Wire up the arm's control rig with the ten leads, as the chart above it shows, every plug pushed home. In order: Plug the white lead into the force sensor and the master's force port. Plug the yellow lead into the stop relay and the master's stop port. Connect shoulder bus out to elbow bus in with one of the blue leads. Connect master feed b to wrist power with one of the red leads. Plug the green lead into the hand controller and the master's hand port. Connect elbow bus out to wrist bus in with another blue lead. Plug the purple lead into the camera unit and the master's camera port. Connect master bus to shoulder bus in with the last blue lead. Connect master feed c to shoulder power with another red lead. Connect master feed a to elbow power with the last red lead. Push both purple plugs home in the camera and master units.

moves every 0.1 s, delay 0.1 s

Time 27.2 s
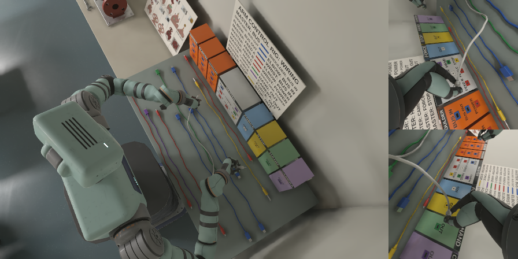C571 R554773301578563504495500600002t514529605i514549606m505538552e514755205 L510773378532571562416490554002t514471604i513451605m505462553e410752385

R493506542501482500500 L519507495500517497500
R495508542500482500500 L521509493499517496500
R497511542500482501500 L524511492499517495500
R499514542501482501500 L526514491499516494500
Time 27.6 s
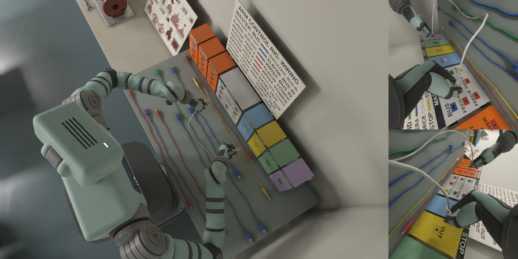C571 R551777320575562524469501595002t514529605i514549606m505538552e522751215 L520777376550569551433494574002t514471604i513451605m505462553e414747390

R502515538501484500500 L527515491499514494500
R505513530500488500500 L524513495499511495500
R508509521500492500500 L519510499499507497500
R508506512 L512507502
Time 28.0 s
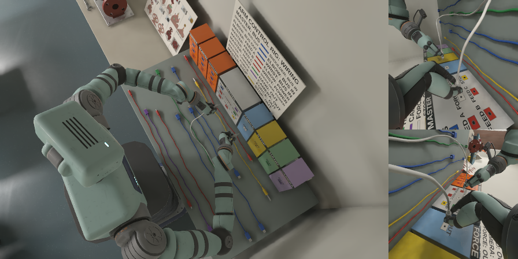C571 R552785338567562541448500585002t514529605i514549606m505538552e531743231 L533784373566565538450500587002t514471604i513451605m505462553e425742393

R507503505 L507503502
L503500500
hold
hold
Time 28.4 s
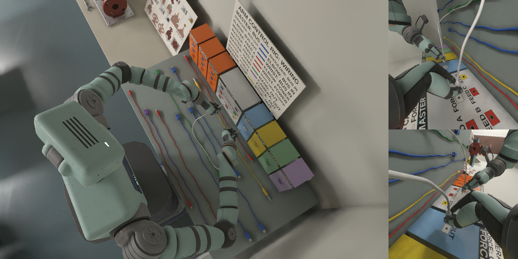C571 R555786341566562542446500584002t514529605i514549606m505538552e532741233 L536786374567565537451500587002t514471604i513451605m505462553e427741393

hold
hold
R503499500500501500500 L502499501501500499500
R506499501 L505500503501501498500
R507498502501501500500 L507500504501501498500
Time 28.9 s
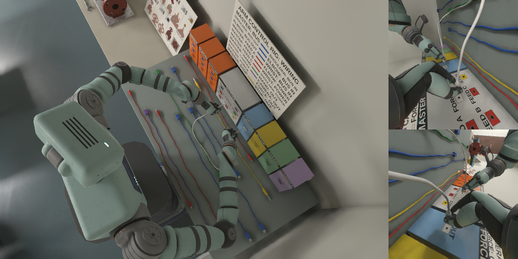C571 R556786341566562542446500584002t514529605i514549606m505538552e532741233 L537786374567564537451500587002t514471604i513451605m505462553e428741393

R508498503501502500500 L507499504
R507498502 L506499503501500499500
R504498501 L504498501
R502498501 L503498501
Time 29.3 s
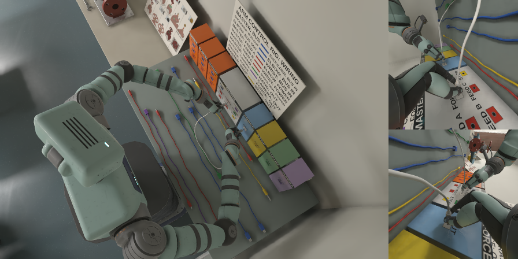C571 R559786342567562541448499585002t514529605i514549606m505538552e533740235 L540786376569562537452500588002t514471604i513451605m505462553e431739394

R502498501 L502498500
hold
hold
hold
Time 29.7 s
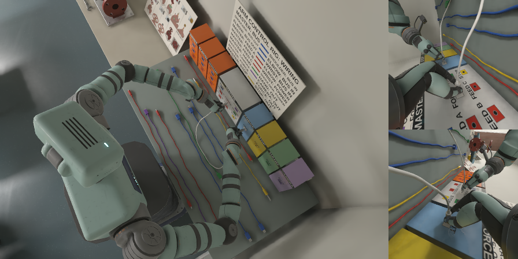C571 R560786343567562541448499585002t514529605i514549606m505538552e533739236 L541786377569562537452500588002t514471604i513451605m505462553e432739394

L500499500
Rt500515495i502486495 Lt500487496i502513495
R502499500500500499500t501522492i503479491m500500501 L502499500t501480492i503520491
R503499501499499499500t501523490i504477489 L503499501501501501500t502479491i504522490
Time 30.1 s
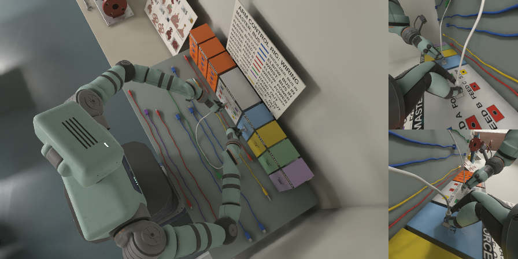C571 R560786343567562541448499585002t514529605i514549606m505538552e533739236 L541786377569562537452500588002t514471604i513451605m505462553e432739394

R504499501499499499500t501523490 L504498502t501478491
R506499502499499499500 L505498502502501501500i502522489
R507499502498499499500m500500499 L506499503t501479491
R507499502498499499500 L505500503501502500500e506497500
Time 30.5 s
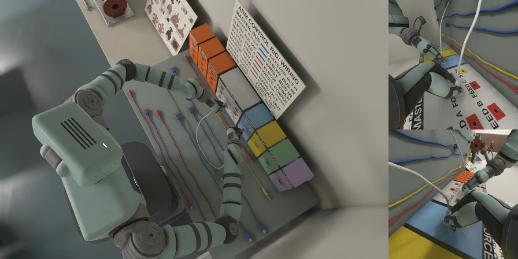C571 R561786343567562541447501585001t514530604i513549606m506538553e535737237 L542786377568562538453498588001t514470604i514451605m505462553e434737394

R507500502499499499500 L506499503502502500500e507497500
R508500502499499499500 L507499503502501501500
R510501502499499499500 L508500504
R511501503499499499500 L509500504501501501500
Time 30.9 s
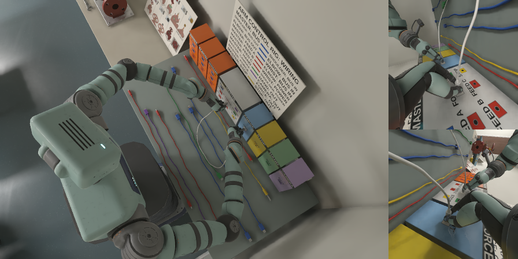C571 R562786344567562541445504584000t516530604i513549606m506538552e536735239 L543786378569562537455496589001t515470604i515451605m505462553e436736394

L508500504
hold
Rt498522491
R506500502500501500500
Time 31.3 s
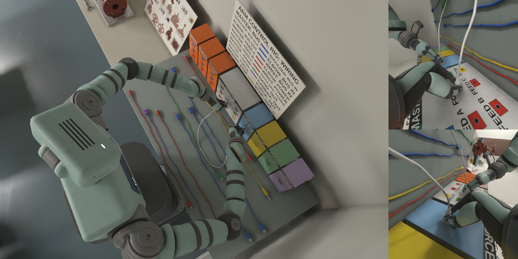C571 R563786344567562542444505583000t516531604i513549606m506538552e537733240 L544786379569563537456495590001t516470604i515451605m505462553e437734395

R502500501502503502500 L502500500498497498500
R499500500504504503500 L499499498495495497500
R498499499503503502500 L498499497
hold
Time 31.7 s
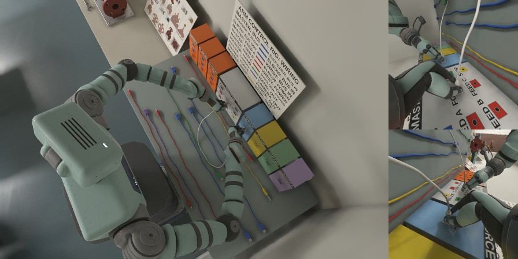C571 R563786344566563541448500585001t514530605i513548605m506538552e535737238 L544786378569563537452500588001t514471604i514451605m505462553e435737394

R499499499 L498499498
hold
hold
Rt499518493i503482492 Lt501484494i502517493
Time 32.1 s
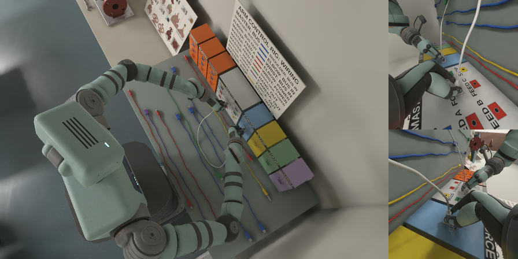C571 R562786344567562541448500585001t514529605i513548605m506538552e535738238 L543786378569562537452500588001t513470604i514451605m505462553e434737394

Rt500506498i501494498 Lt500494498i500506498
Rt500499500i499500500 Lt500501500i501500500
Rt500499500i496501500 Lt501501500i501499500
Rt500498500i498501500 Lt501501500i501498500
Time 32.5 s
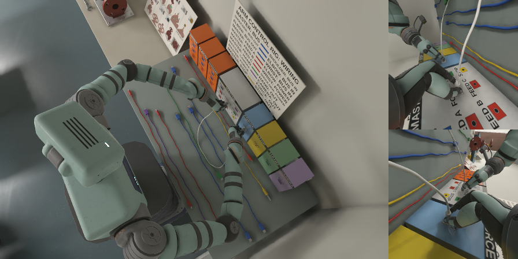C571 R562786344567562541448500585003t514528605i514550606m506538552e534738238 L543786378569562537452500588004t513472604i514450606m505462553e434737394

Rt500498500i499502500 Lt501502500i500498500
R499498499t500495500i499505499m500500502 Lt501505500i500494500m500500501
Rt500491499i500509499m500500503 Lt500508500i499493500m500501505
Rt500494500i500507500m500498505 Lt499506500i499494500m500502506
Rm500499506 Lm500501506
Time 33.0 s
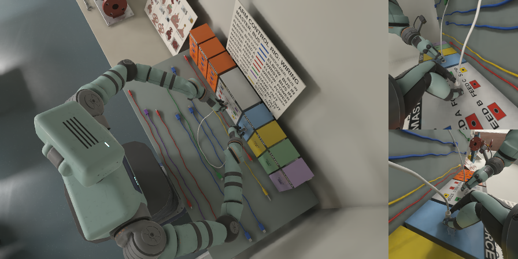C571 R562786344567562541448500585010t513523605i513555605m506537554e534738238 L543786378569562537453500588011t514477604i514445605m505462554e434737394

Rm500500505 Lm500500505
Rm500500505
Rm500500502
Rt499500500m500500502 Lm500500501
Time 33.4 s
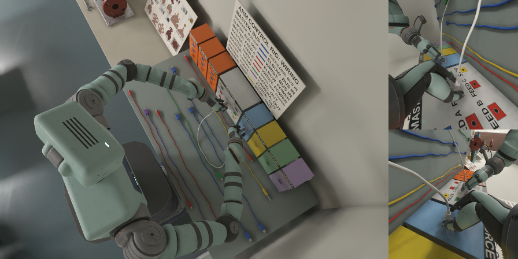C571 R562786344567562541448500585016t513519605i513559606m506536561e534738238 L543786378569562537452500588015t513480604i513441606m505464561e434737394

R498498498 L498497497
R489493494 L489493492
R478486488 L478487487
R468479482 L468479482
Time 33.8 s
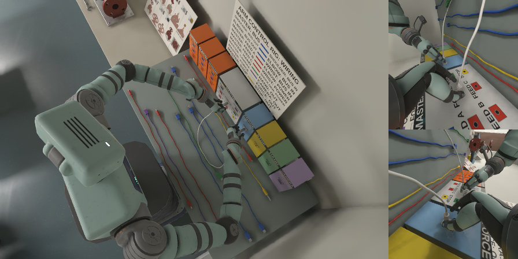C571 R559784343567562541448500585016t513519605i513559606m506536562e534739236 L540785376569563537453500588015t513480604i513441606m505464562e432738394

R463474477 L462473480
R462471475 L460470480
R466470475 L461470483
R473474479 L468474487
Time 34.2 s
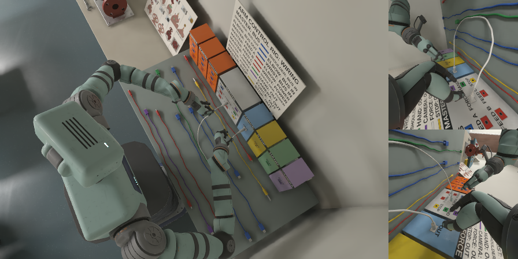C571 R544773333567562541448500585016t512519605i513559606m506536562e531743224 L524773368569562538452500588015t513480604i513441606m505464562e417741395

R481480484 L476479491
R490488491 L487488496
R496495496
hold
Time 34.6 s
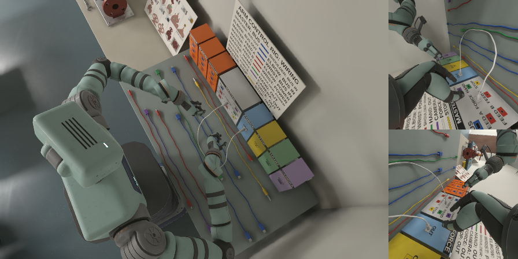C571 R537766327567562541448500585016t512519605i513559606m506536562e531743218 L515766365569562537452500588015t513480604i513441606m505464562e408738397

hold
B499501500
B492505500
L498498499 B478512500
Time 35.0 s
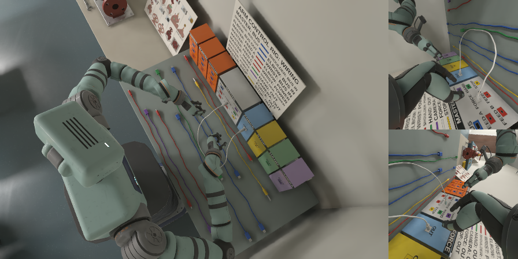C571 R537766327567562541448500585016t512519605i513559606m506536562e530743218 L515766365568563537452500588015t513480604i513441606m505464562e408738397

B466518501
B461521501
B463520501
B473515500
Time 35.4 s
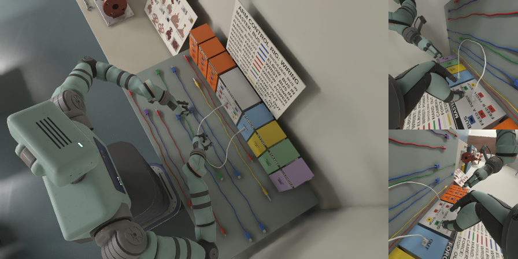C571 R519766327567562541448500585016t512519605i513559606m506536562e516743218 L497766365569562538452500588015t513480604i513441606m505464562e392738397

B487508500
hold
hold
hold
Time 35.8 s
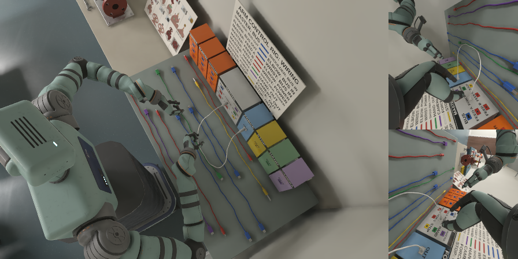C571 R514766327567562541448500585016t512519605i513559606m506536562e508742218 L492766365569562537452500588015t513480604i513441606m505464562e385738397

R495497499501500499500
hold
hold
hold
